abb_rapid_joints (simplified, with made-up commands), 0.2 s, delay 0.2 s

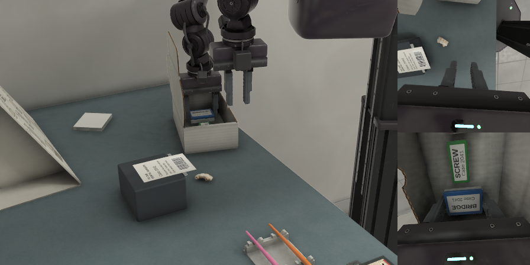R joints 80 45 -118 113 -59 -20 -128, 348 -181 24, -1 0 -100, 98 22 -1, 66. L joints 105 31 -109 144 -73 -1 -57, 253 101 192, 0 0 -100, -98 -22 0, 26. Torso joints 797. Base. Camera 275 1100 614, 6 -89 -45, -100 -5 -3
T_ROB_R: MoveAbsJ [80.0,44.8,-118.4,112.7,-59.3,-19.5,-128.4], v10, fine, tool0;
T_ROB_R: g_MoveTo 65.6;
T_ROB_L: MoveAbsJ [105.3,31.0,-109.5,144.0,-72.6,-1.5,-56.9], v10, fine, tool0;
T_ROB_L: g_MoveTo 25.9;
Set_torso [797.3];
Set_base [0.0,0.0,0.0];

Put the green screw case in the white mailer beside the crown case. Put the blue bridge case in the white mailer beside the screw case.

T_ROB_R: MoveAbsJ [79.2,44.7,-118.7,111.7,-58.3,-19.8,-129.4], v20, fine, tool0;
T_ROB_R: g_MoveTo 76.6;
T_ROB_L: MoveAbsJ [105.3,30.9,-109.5,143.8,-72.6,-1.4,-57.0], v10, fine, tool0;
Set_base [0.1,0.1,0.0];
